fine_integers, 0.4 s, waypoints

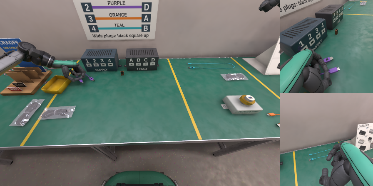R 550 -335 325, 26 33 -90, 78 -62 0, 11, tips 17 29 106, 17 65 107, 6 43 74, -10 40 66, -21 39 60. L 597 321 20, -31 -35 -88, -75 66 0, 0, tips 18 -39 106, 19 -50 108, 6 -44 67, -10 -40 60, -21 -39 54. Base. Head 0 35. Camera 192 0 388, 65 0 -76, 0 -100 0
55029,-33493,32487,-26064,-12506,-5795,1070,1711,2866,10628,1747,6528,10746,625,4345,7443,-1011,4031,6633,-2134,3938,5987,59743,32073,1996,11050,-24398,2725,0,1805,-3901,10646,1937,-5034,10784,643,-4355,6737,-958,-3991,5985,-2059,-3908,5410,0,0,0,-9,6175

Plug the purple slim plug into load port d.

55031,-33514,32487,-26062,-12504,-5795,1083,1713,2809,10627,1727,6511,10781,618,4348,7411,-1014,4032,6641,-2070,3940,5934,55776,27929,4550,11856,-24102,2881,58,1895,-4977,9959,2123,-3943,10001,649,-4459,6350,-958,-4091,5685,-2059,-4008,5210,-5,0,0,-12,6166
